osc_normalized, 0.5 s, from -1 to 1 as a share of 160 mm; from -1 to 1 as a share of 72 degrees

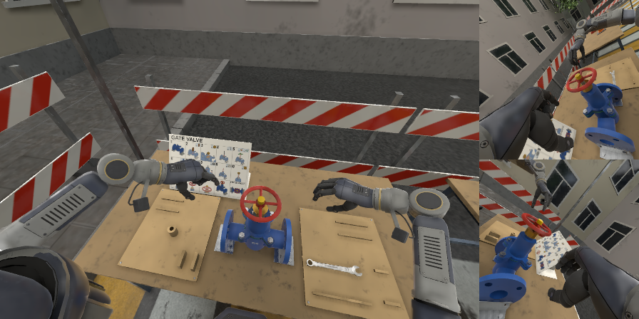R 477 -201 1023, 17 42 -89, 34 82 45, 40, tips 15 19 125, 21 74 125, 4 74 125, -12 75 122, -27 77 109. L 422 175 1083, 18 -28 -94, -51 79 -33, 48, tips 15 -4 125, 15 -89 125, 6 -43 74, -10 -40 66, -21 -39 59. Base. Camera 113 14 1540, 70 12 -70, 17 -99 0

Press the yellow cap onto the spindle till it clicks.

[0.000, 0.000, 0.000, 0.000, 0.000, 0.000, 0.17, 0.000, 0.000, 0.000, 0.000, 0.000, 0.000, 0.000, 0.000, 0.000, 0.000, 0.000, 0.000, 0.000, 0.000, 0.000, -0.014, 0.376, -0.239, -0.092, -0.044, -0.130, 0.01, 0.000, 0.000, 0.000, 0.000, 0.000, 0.000, 0.000, 0.000, 0.000, 0.000, 0.000, 0.000, 0.000, 0.000, 0.000, 0.000, 0.000, 0.000]
